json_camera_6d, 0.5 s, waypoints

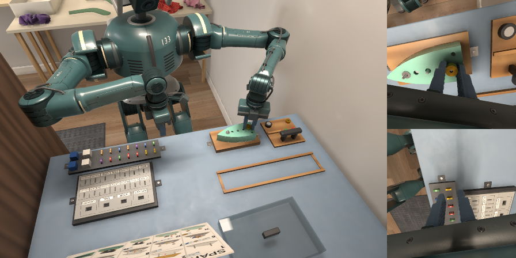R -112 3 793, -1 66 75, 35 70 -62, 23. L 223 -12 911, 0 66 75, 98 14 -12, 21. Base. Camera 743, 0 -67 -74
{"right": {"position": [-0.112, 0.003, 0.793], "rotation": [0.935, -0.261, 0.240, 0.354, 0.700, -0.620], "gripper": 0.023}, "left": {"position": [0.223, -0.012, 0.911], "rotation": [0.184, -0.735, 0.653, 0.983, 0.136, -0.123], "gripper": 0.021}, "base": [0.000, 0.000, 0.000]}

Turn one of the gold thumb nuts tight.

{"right": {"position": [-0.112, 0.003, 0.793], "rotation": [0.935, -0.261, 0.240, 0.354, 0.700, -0.620], "gripper": 0.023}, "left": {"position": [0.224, -0.012, 0.911], "rotation": [0.184, -0.728, 0.661, 0.983, 0.132, -0.128], "gripper": 0.036}, "base": [0.000, 0.000, 0.000]}
